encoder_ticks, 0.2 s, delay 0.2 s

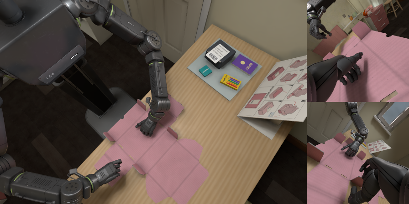R joints 38 48 -51 91 96 -58 -60, 490 -168 895, 3 15 -99, 19 97 15, 28, tips 13 11 90, 13 68 91, 5 37 62, -8 34 55, -18 33 50. L joints 35 30 -61 80 80 -54 -62, 454 64 785, 1 -5 -100, -2 100 -5, 0, tips 56 -75 72, 19 -47 96, 4 -42 96, -10 -44 96, -25 -44 85. Torso joints 793. Base. Camera 656 -3 1669, -30 21 -93, 73 67 -8
2479,2595,1466,3080,3145,1390,1368,28,13,11,90,13,68,91,5,37,62,-8,34,55,-18,33,50,2446,2393,1356,2963,2964,1433,1345,0,56,-75,72,19,-47,96,4,-42,96,-10,-44,96,-25,-44,85,793,0,0,2048

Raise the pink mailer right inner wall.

2381,2637,1482,2995,3195,1401,1184,28,13,11,90,13,68,92,5,37,62,-8,34,55,-17,33,50,2444,2383,1354,2937,2968,1433,1331,0,56,-75,72,19,-50,98,4,-52,104,-10,-47,98,-26,-44,85,792,0,0,2048
